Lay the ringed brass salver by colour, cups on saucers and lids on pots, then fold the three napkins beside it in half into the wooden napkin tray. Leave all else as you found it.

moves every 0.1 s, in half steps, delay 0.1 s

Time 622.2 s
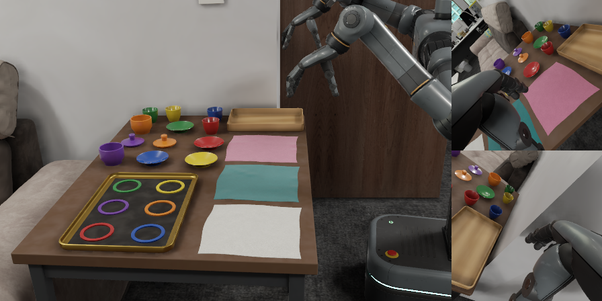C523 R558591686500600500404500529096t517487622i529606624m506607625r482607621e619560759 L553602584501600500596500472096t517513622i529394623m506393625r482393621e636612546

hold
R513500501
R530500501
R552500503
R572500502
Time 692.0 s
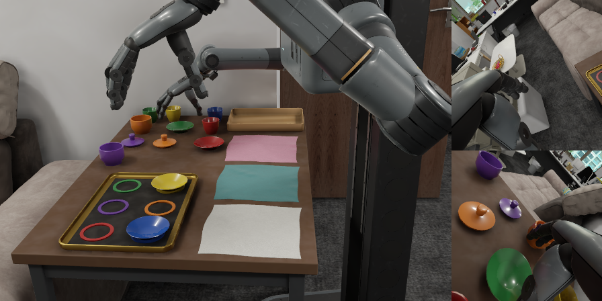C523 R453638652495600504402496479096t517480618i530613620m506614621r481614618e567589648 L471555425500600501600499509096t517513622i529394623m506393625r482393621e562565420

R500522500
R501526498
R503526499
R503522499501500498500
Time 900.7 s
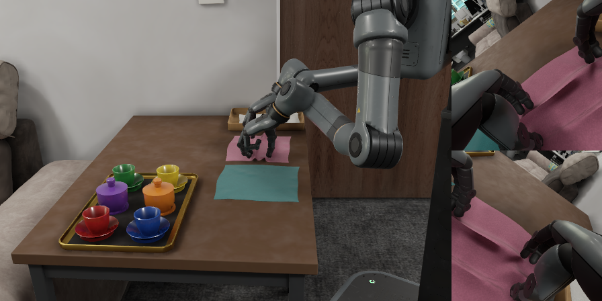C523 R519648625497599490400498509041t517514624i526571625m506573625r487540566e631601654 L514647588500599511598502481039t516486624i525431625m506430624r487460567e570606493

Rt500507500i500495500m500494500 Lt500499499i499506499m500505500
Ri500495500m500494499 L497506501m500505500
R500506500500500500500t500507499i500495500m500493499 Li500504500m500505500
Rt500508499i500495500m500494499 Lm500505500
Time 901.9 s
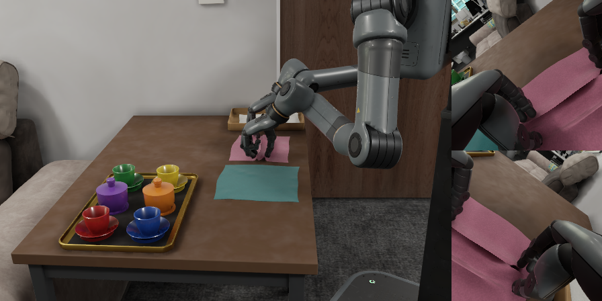C523 R519648625496599490400497509018t516520624i524553625m506556625r487540566e631601654 L514647588499599511598503481022t517484623i524447624m506444625r487460567e570606493

R502506501t501509499m500497499 Lm500499500
Rt501519496i499493497m500493496r500500498 Lt501486499i500504498m500505498r500500499
Rt502528492i499489495m500488493r500500497 Lt502476496i499507496m500510496r500500497
Rt502526491i499488494m500488493 Lt503469493i499510495m500514494
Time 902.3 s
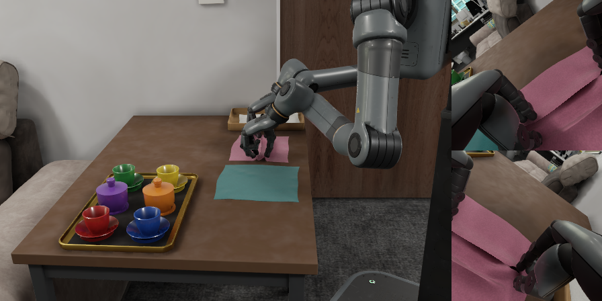C523 R519648625496599490400497509000t517532622i523545623m506550623r487540565e631601654 L514647588499599511598503481014t517480623i523453623m506447624r487459566e570606493

R500504500r500500497 L498504499t502473493i499509497m500512495r500500497
R498504499i499489495m500495498r500500497 Li499510497r500500497
Rt504518493 L498504499t502484494i499512495m500506498r500500497
Rm500495498r500500497 Lt503484494m500506498r500500497
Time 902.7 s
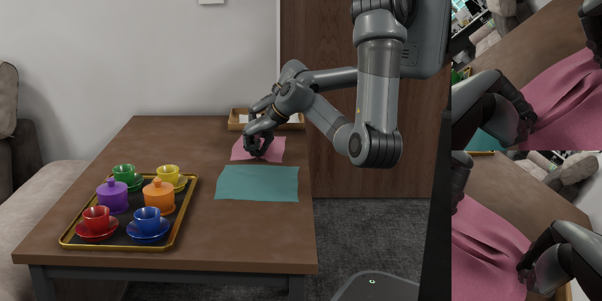C523 R519648625496599490400497509000t516537621i523546623m506544620r487540562e631601654 L514647588499599511598503481000t517462621i523454623m506458620r487459563e570606493

R500506500t504519493m500494498 Lr500500497
Rr500501497 Lt503483494
Rt504520492 Lr500499497
Rm500494497r500501498
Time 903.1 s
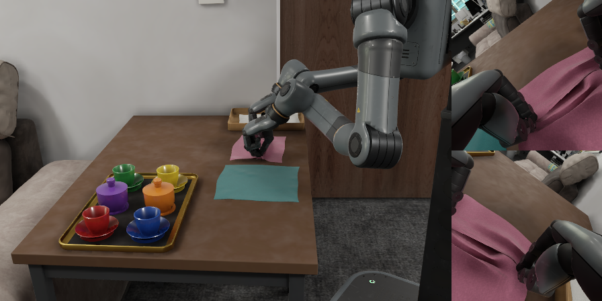C523 R519648625496599490400497509000t516538622i523546623m506542621r487540559e631601654 L514647588499599511598503481000t517463621i523454623m506460620r487459559e570606493

Rt503520492r500501499
Rr500501499 Lr500499499
R500504500r500501499 L501506498
Rt503521492r500501499 Lr500499499
R500506500
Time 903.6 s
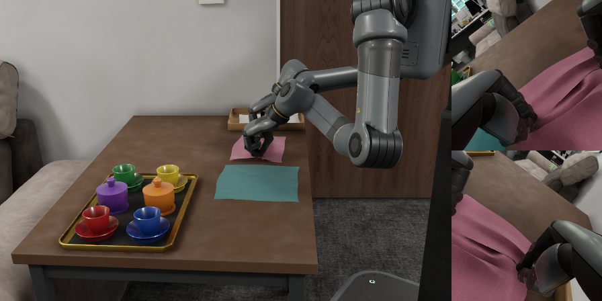C523 R519648625496599490400497509000t516538622i523546623m506542621r486543556e631601654 L514648588499599511598503481000t517462621i523454623m506460620r486457556e570606493

hold
Rm500494496
hold
L498506499
R500504500
hold
R497506501
hold
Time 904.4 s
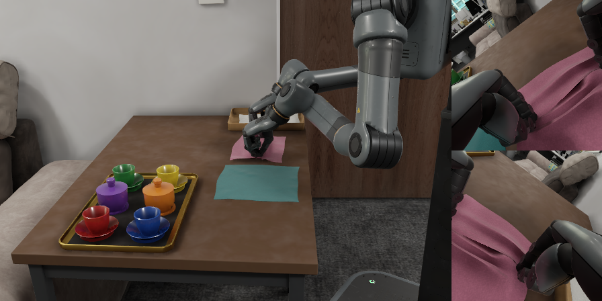C523 R519648625496599490400497509000t516538622i523546623m506542621r486543556e631601654 L514648588499599511598503481000t517462621i523454623m506460620r486457556e570606493

hold
R500502500 L498502499
R500500500 L500500500
R498496499 L500496500t503483493
R499492497 L500492500
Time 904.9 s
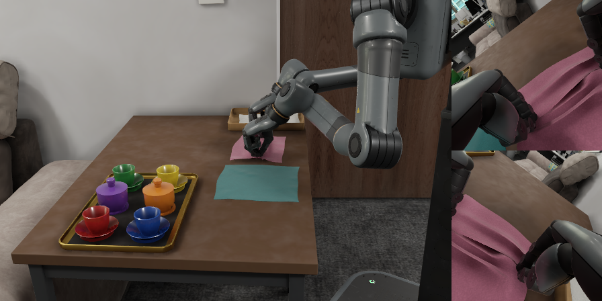C523 R519648625497599490400498509000t516538622i523546623m506542621r486543556e631601654 L514648588499599511598503481000t517462621i523454623m506460620r486457556e570607494

R499488497 L500488500
R500486500 L499486502
R500484500t503521491 L499484502
R500482500 L500482500
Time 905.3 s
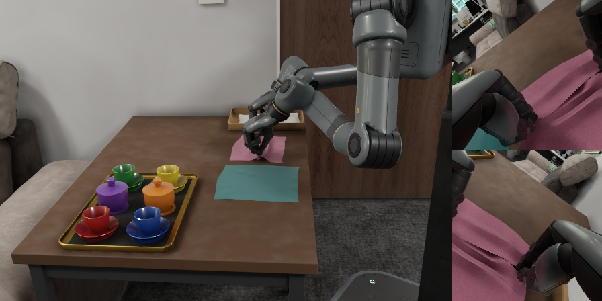C523 R519645625497599490400498509000t516538622i523546624m506542621r486543556e631601654 L514645588499599511598503481000t517462621i523454623m506460620r486457556e570607494

R500480500 L500482500
L500488500
hold
R500500500 Li499508495m500500498
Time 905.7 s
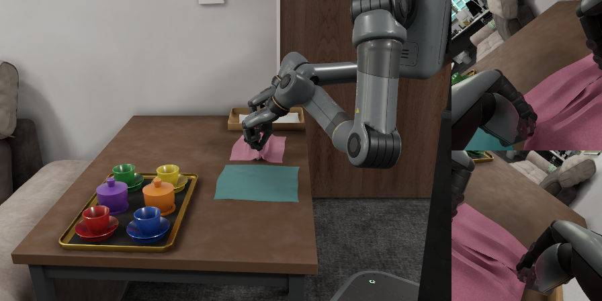C523 R519642625496599490400497509000t516538622i523546624m506542621r486543556e630600655 L514642588499599511598503481000t517462621i523454623m506460620r486457556e570607494

Rt503519492i499492495m500499497 L500500500
R493500502t502511496i500497498m500503500r500501498 L493500502t502484494
R484500503t500502499i500501500m500506502 L480500501501500498500t501494498i500505498m500498501r500499498
R473498505499500497500t500496500i500503500m500507503r500501499 L467500502t500503501i500501500m500495503
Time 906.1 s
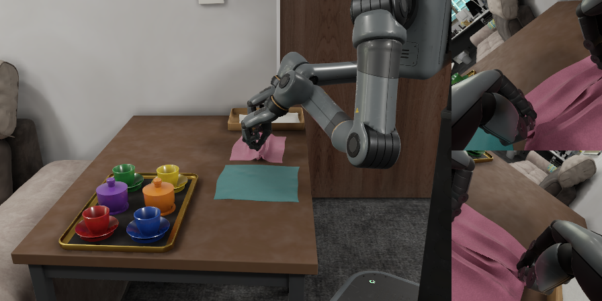C523 R518642625496599490400497509000t517540622i524549624m506545621r486543555e630600655 L513642589500599511598503481000t517459620i524451624m506457620r486457556e569607494

R461498507497500497500r500499502 L456498505501500496500t499509502i500498501m500493504r500499499
R457502507497500497500i500501500m500504502r500498504 L449500504i500499500m500493503r500501502
R459510506t500505499i500497499m500498499r500498505 L449506504501500498500m500495502r500501504
R469514503t500495502i500503501m500502501r500498506 L458512503t500497499i500503499m500501499r500502505
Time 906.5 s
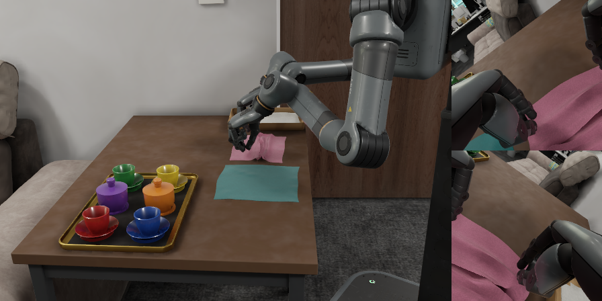C523 R510643626499599488400500509000t517536622i524551624m506550624r487542557e622599655 L503642589502599512598500481000t516467622i524449624m506450624r486457556e565607497

R480520503t500499502i500501501m500502501r500499509 L471518502t502485495i499508496m500507496
R489520502t500499502r500499507 L485522501t500500501i500498501m500498501r500502509
R496518500t500503500 L496522500t500502502m500496502
R501512498t500505500 L500514500t500502502
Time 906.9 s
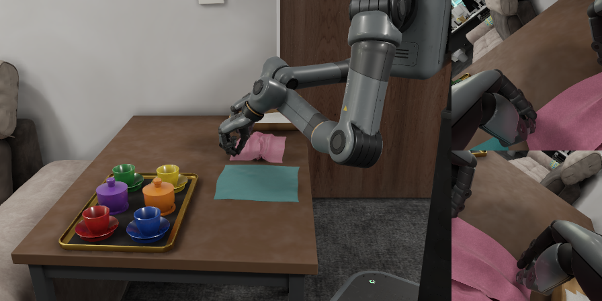C523 R505647627499599488400500509000t517535624i524552625m506552625r487540566e617598653 L497646590502599512598500481000t517463622i524450624m506451623r487460563e561607499

Rt500505500m500499500 Lt500499501i500499500
Rt500504500i500496499m500496500 Lt500497501i500504499m500503501
Rt500505500m500495500 Lt500496501i500505499
Rt500505500 Lt500495500
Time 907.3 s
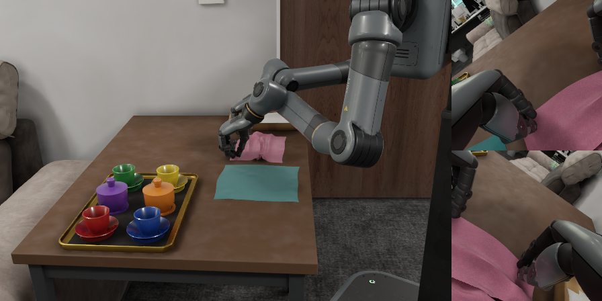C523 R505648627499599488400500509000t516539624i524551625m506551625r487540567e618599652 L497647590502599512598501481000t517464624i524449625m506450624r487460567e562608499

Rt500506500 Lt500494500
Rt501508499m500497499 Lt500493500
R502504501t502516494i499491497m500492496r500500498 Lt501492500
Rt504525489i499485494m500487493r500500497 Lt501491498i500503499m500503499r500500499
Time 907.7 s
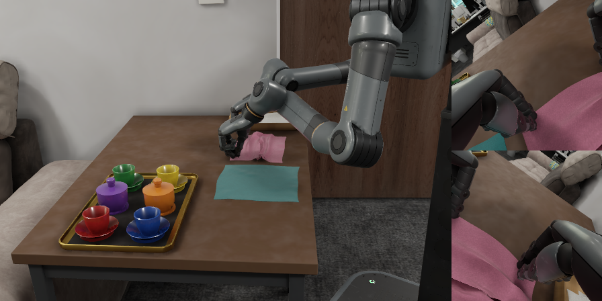C523 R505648627498599488400499509000t516541625i524551625m506549626r487540567e618599652 L497647590502599512598501481000t516462625i524451625m506451625r487460567e562608499

Rt504529486i499483492m500485491 L503502499t503481493i499509497m500508496r500500497
Rt504527487i499483493r500500497 Lt504473488i499514494m500512493
Rm500487492r500500497 Lt504470486i499516493m500514492r500500497
R499502502r500500497 L499502502t504472487m500513492r500500497
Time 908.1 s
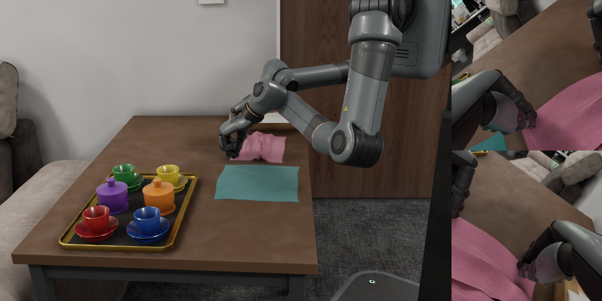C523 R505648627499599488400500509000t516544624i524551625m506548625r487540563e618599652 L497647590502599512598500481000t516458624i524450625m506452625r487460564e562608499

R497502501r500500497 L496502500r500500497
R493502502r500500497 L491502501r500500497
R486502503 L487502501r500500497
R481502504r500501498 L484502503
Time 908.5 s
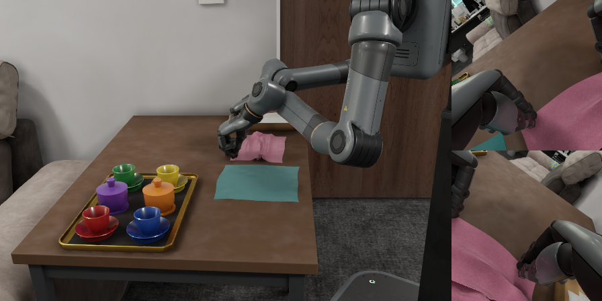C523 R504648627499599488400500509000t516543624i524550625m506547624r487540559e617598652 L496647590502599512598500481000t516458624i524450625m506454624r487460561e561608499

R478502502r500501498 L481502504r500499497
R477502500 L478502502
R476502502r500501499 L478502502
R478502502 L478502502r500499499
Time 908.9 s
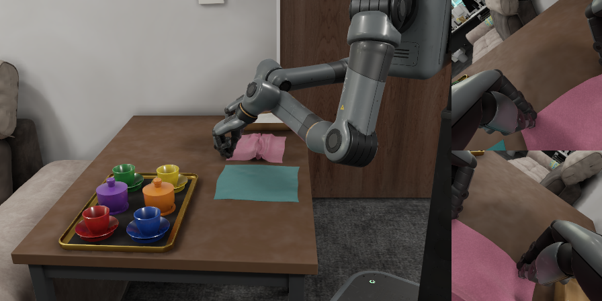C523 R500648627499599488400500509000t516543624i524550625m506546624r487541557e613597651 L492647590502599512598500481000t516458624i524450625m506454624r487459558e559608500

R478502502r500502499 L478502502
R475502503 L478502502r500499499
R475502503 L480504503r500499499
R476502502 L478504502
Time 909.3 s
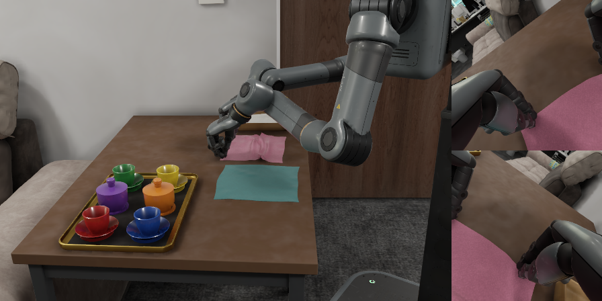C523 R495648628499599488400500509000t516543624i524550625m506546624r486543556e608596650 L488647591502599512598500481000t516458624i524450625m506454624r487458557e556607502

R480504503 L478502500
R482504502 L482504502
R485502501 L486504503
R487502501 L489502502
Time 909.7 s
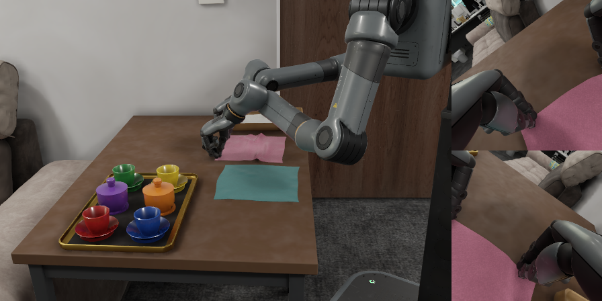C523 R491648628499599488400500509000t516543624i524550625m506546624r486543556e603594648 L484647591502599512598500481000t516458624i524451625m506454624r486457556e554607504

R489504502 L491502501
L493502502
hold
hold
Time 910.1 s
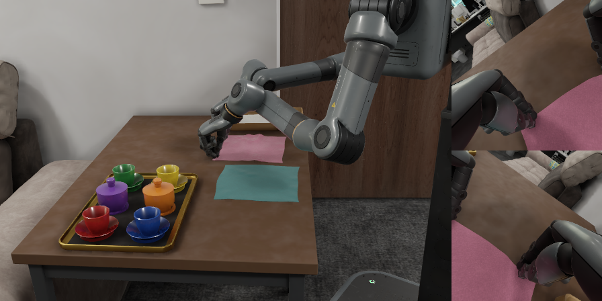C523 R489648629499599488400500509000t516542624i524550625m506546624r486543556e602593648 L483647592502599512598500481000t516458624i524450625m506454624r486457556e553607504

hold
R498498499t504522490i499489495m500494495r500499501 L500498500t504477490i499511495m500507495r500500501
R498492499t502501498i501507501m500512501r500498504 L500492500t502499498i501493501m500488501r500502504
R502486501t501477501i502524502m500534503r500499507 L500486500t501524500i503472501m500469502r500503507
R507482498t501468501i503532500m500535501r500498509 L506482500t501532500i503469500m500468501r500501505
R513482499t500468501i503528500m500526500 L513482499t500532500m500477500r500500506
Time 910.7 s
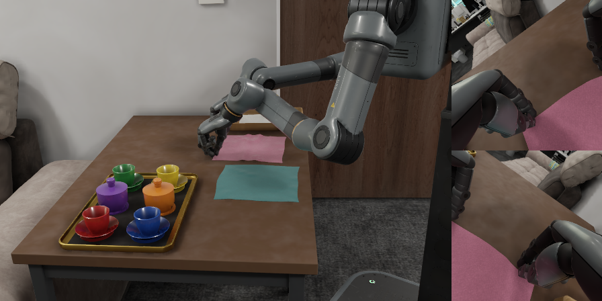C523 R489647628499599488400500509000t517541623i524557626m506557625r487542560e602593649 L482646591502599512598500481000t517460623i524443626m506443625r487459560e553607504

R520484499i502516498m500512498r500499504 L520486497i501486499m500486499r500500505
R526490499 L525490497
R529494496 L529492498
R533496498501502498500 L533496498499502497500
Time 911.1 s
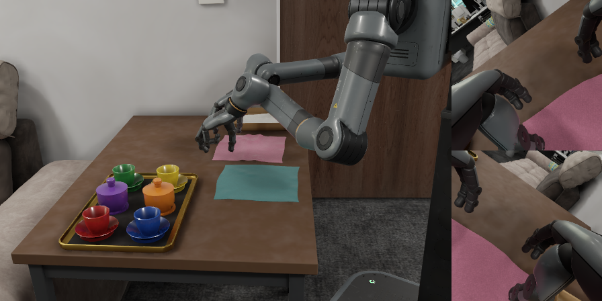C523 R493643628499599488400500509058t517510624i527585625m506584625r487540566e606594650 L486642591502599512598500481058t517491623i527416625m506417625r487460566e555607503

R536498496 L536500496
R536500496 L536500496500502500500
R536500494 L534502496
R536500496500502500500 L534502496498502499500
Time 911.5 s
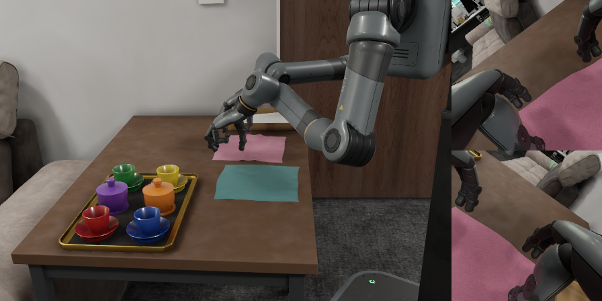C523 R501643627499599489401500510060t517509624i527585625m506585625r487540567e613597652 L494642590503599511598500480060t517492623i527415625m506415625r487460567e559608500

R534504496 L534504496
R531506497501502498500 L531504497500502500500
R529506498 L529506498e511496487
R525506497 L524506498
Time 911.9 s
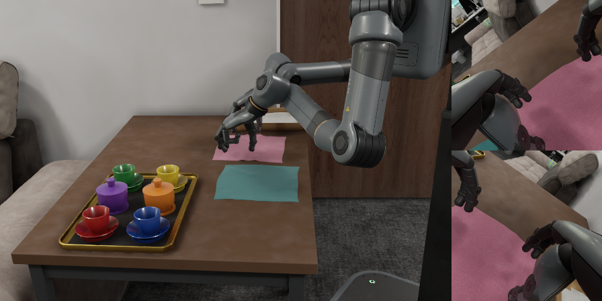C523 R508643627499599489401500512060t517509624i527585625m506585625r487540567e620599653 L501643589503599511598499478060t517492623i527415625m506415625r487460567e563608498

R520506497 L520508497498502499500
R516508497 L516510497
R511510500 L511508498
R506506500
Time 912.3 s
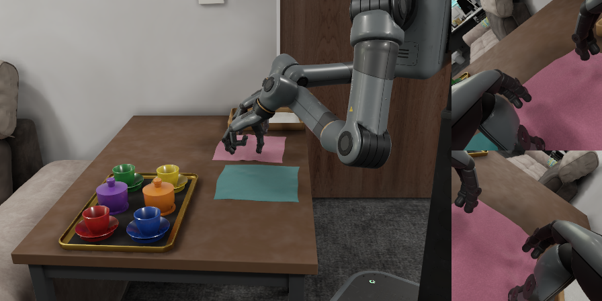C523 R513645626499599489401501512060t517509624i527585625m506585625r487540567e625601653 L506644589503599510597499477060t517492623i527415625m506415625r487460567e566607496

R503502499
L500502500
hold
R500500500500502500500
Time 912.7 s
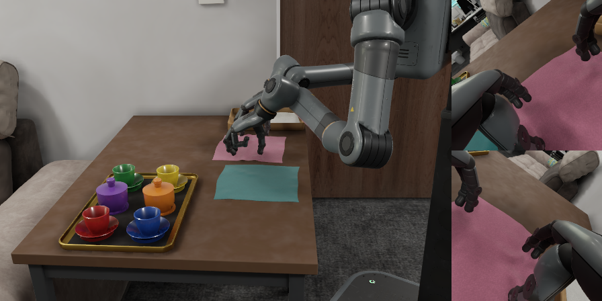C523 R514646626499599489401501512060t517509624i527585625m506585625r487540567e625601653 L506645589503599510597499477060t517492623i527415625m506415625r487460567e566607496

R500504500 L502504501
R502508501502502501500 L501508503
R502508501 L501510503
R500508500 L500508500
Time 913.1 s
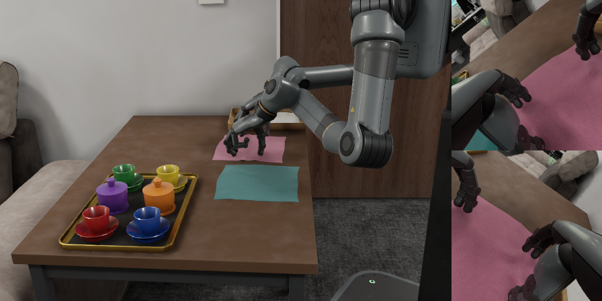C523 R514646626499599489401500513060t517509624i527585625m506585625r487540567e625601652 L507646589503599510597499477060t517492623i527415625m506415625r487460567e566607496

hold
hold
hold
R500502500 L500504500
R500506500 L500506500500500500500m500499500
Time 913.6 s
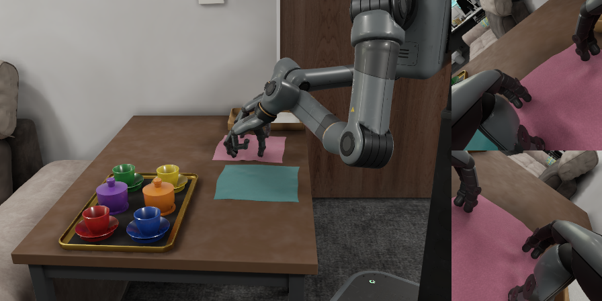C523 R514648626499599490401500513060t517509624i527585625m506585625r487540567e625601652 L507647589503599510597499477060t517492623i527415625m506415625r487460567e566607496

R500508500
R501510498 L502508501
R501512498 L500508500
Rm500501501 L500508500
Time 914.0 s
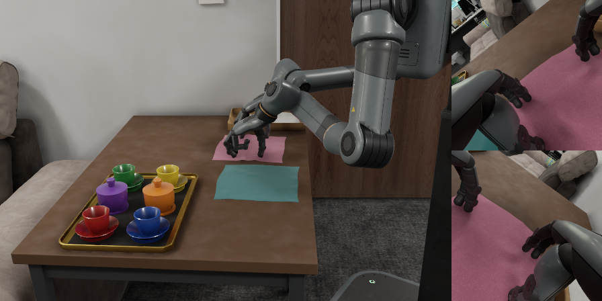C523 R514648626498599490401499513060t517508624i527585625m506585624r487540567e625601652 L507647589502599510597500477060t517492623i527415625m506415624r487460567e566607496

hold
Rt500500499 Lm500499501
L500508500
hold
Rm500502501
R500506500t500495500i500505500m500508501 L500504500t500505500i501494499m500493501
R500500500t500493500m500509501 L500498500t500506500m500491501
R503496499t500494501m500510501 L500494500m500490501
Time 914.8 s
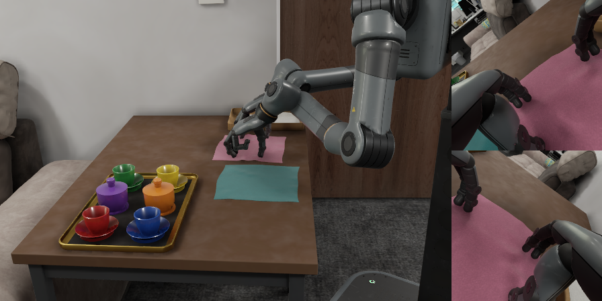C523 R514648626498599490401499513062t517507623i527586625m506585624r487540567e626602651 L507647589502599510597500477061t517492623i527414625m506414624r487460567e566607496

R505494498499500497500t500498501i500502500m500509501 L504492500i500498500
R511494498499500497500m500503500 L511492500499500497500m500498500
R516494497499500497500t500501500m500498499 L515496499m500503499
R516500497499500497500m500496499 L515500499501500498500
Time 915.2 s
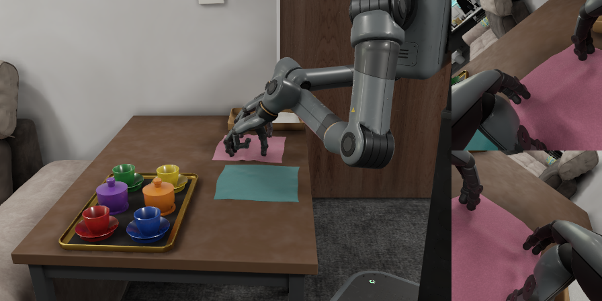C523 R515647626500599490401501513074t517502624i528590625m506595625r487540567e626602652 L508646589504599510597499477074t517498623i528409624m506405625r487460567e567607496

R513504499499500497500 L514506497
R509508499499498497500 L510508497499502497500m500502500
R504510500 L503510499
R503510499 L500508500500500500500
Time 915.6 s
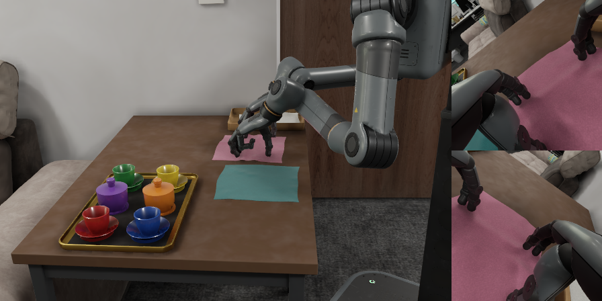C523 R518648625501599489401503513072t517502624i528590625m506592624r487540567e628602652 L511647589505599510597497477072t517498623i528409624m506408624r487460567e568607495

L500508500
Rm500498501 Lm500500501
R500508500
hold
hold
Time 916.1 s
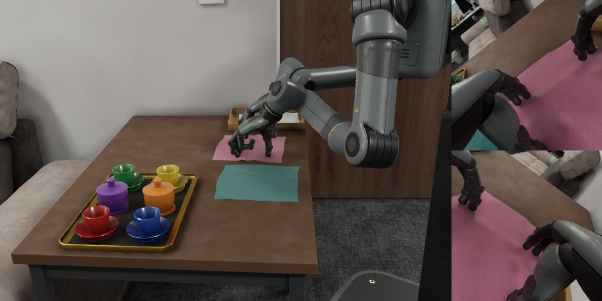C523 R518648625500599489401502512072t517503624i528590625m506592624r487540567e629602652 L511647589504599510597499477072t517498623i528409624m506409624r487460567e569607495

Rm500498501
hold
Rm500497501
hold
Lm500499501
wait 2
Rt500505500i500495500m500494500 Lt500493500i499506500m500506500
R502508501t500511500i499489500m500489500 Lt500487500i499512500m500511500
Rt500511500i499488500m500488500 Lt500487500i499513500m500512500
Rt500511500i499488500m500500501 Lt500488500i499512500m500512500
Rt500510500i499488500m500502500 Lt500490500i499512500m500512500
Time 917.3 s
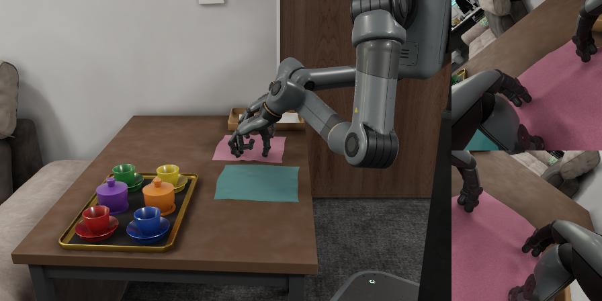C523 R518648625500599489401501512058t517511624i527581625m506588625r487540567e629602652 L510647589504599510597499477055t517488623i527419625m506413624r487460567e568607495

Rt500509500i500495500m500503500 Lt500491500i500505500m500512500
R503508499t500508500i499494500 Lt500499500i500505500m500512500
Rt500504499i500496499m500493500r500500499 L503506499t500499500m500511500
Rt501514496i499490498m500486499r500500497 Lt500498500m500505500
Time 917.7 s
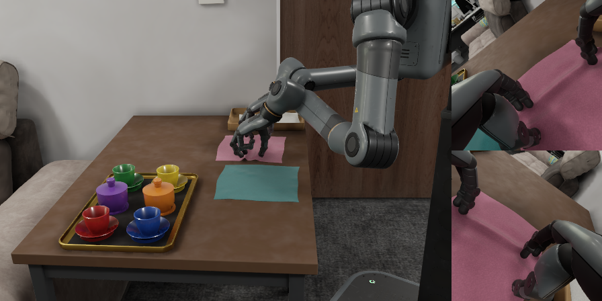C523 R518648625500599489401502512043t517521624i526572625m506590624r487540567e629602652 L510647589504599510597499477036t517478623i526429625m506422625r487460567e568607495

Rt502525492i499485496m500480498 Lm500505500
Rt503526491i499485496m500480497r500500497 Lt500499500i500502500m500502500
Rt502519493i499488497m500484497r500500497 Lt501490498i499506499m500507498r500500498
Rt501508498i499492499m500490499r500500497 Lt502481495i499511498m500512497r500500497
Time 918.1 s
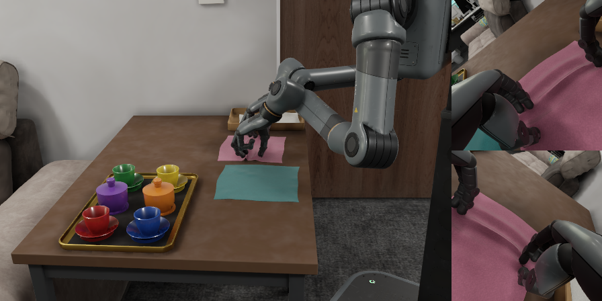C523 R518648625501599489401502512006t518543618i524557621m506574623r487540564e629602652 L510647589504599510597498477031t517477623i526431625m506426625r487460567e568607495

Rt500499502i500495500m500497501r500500497 Lt502479494i499511497m500513496
R500504500t499494504i500497501m500501502r500500497 L502506501t501491498i500506499m500507499r500500497
R500506500t499491505i500499501m500503502 Lt499504502i500500501m500501501r500500497
Rt499491504r500501497 L500504500t499510504
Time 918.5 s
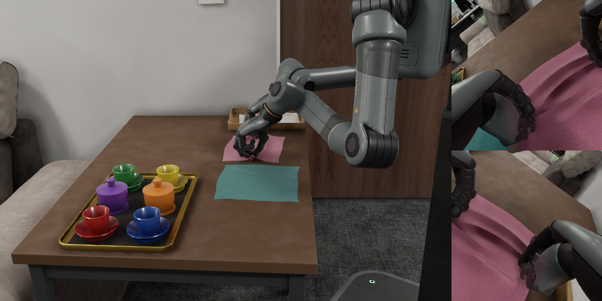C523 R518648625501599489401503512000t518544619i524555623m506566622r487540560e629602652 L511648589505599510597498477001t519458619i525442622m506438621r487460564e569607495

Rr500501499 Lm500499502r500500497
Ri500500501r500501501 Lt499505502
Rt500498501m500503502r500500503 Lr500499499
Rr500500504 Lr500499501
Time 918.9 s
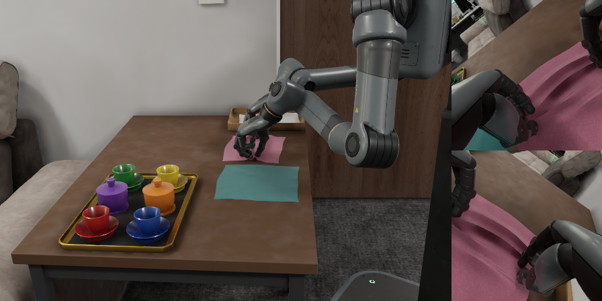C523 R518648625501599489401502512008t517536622i524554624m506566622r487541558e629602652 L511647588505599510597498477011t518467622i525440624m506438622r487460560e569607495

R500508500t500498501r500499503 Lt500502501r500500502
Rr500499503 Lr500500503
Li500500501
Rr500500502 Lr500500502
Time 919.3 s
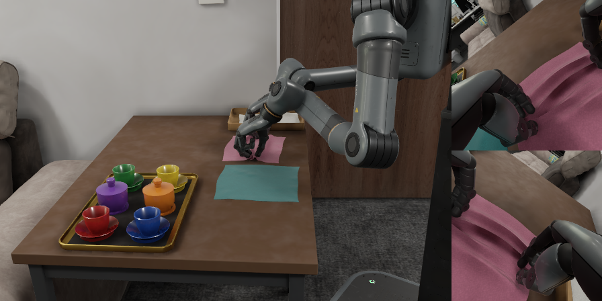C523 R518648625501599489401502512008t517536623i524554624m506566622r487540563e629602652 L511647588505599510597498477011t518467623i525440624m506438623r487459562e569607495

L500508500
Lm500499502r500500502
R500508500501502503500r500500501 L502508501499500502500
R502508501503502510500 L502508501501500509500t499502500
R502508501502500511500 L504508500503500510500i500501500m500499501
